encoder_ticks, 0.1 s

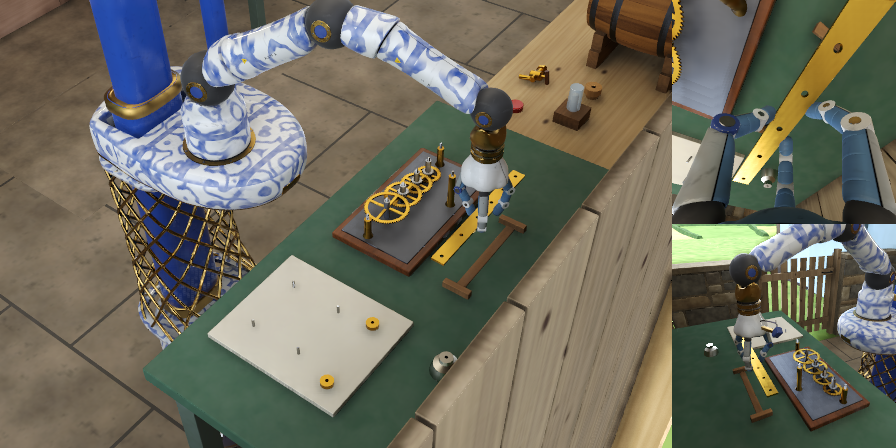R joints -16 50 -9 63 7 67 8, 644 122 934, 1 0 -100, 100 -1 1, 42, tips 0 -19 147, 28 20 147, -28 19 146. Torso joints 532. Base. Camera 1177 -971 2094, -45 55 -70, 79 61 -4
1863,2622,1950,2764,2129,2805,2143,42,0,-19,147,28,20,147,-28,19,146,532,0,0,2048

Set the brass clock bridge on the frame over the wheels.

1832,2521,1946,2898,2122,2776,2160,27,0,0,137,25,7,144,-27,8,145,532,0,0,2048
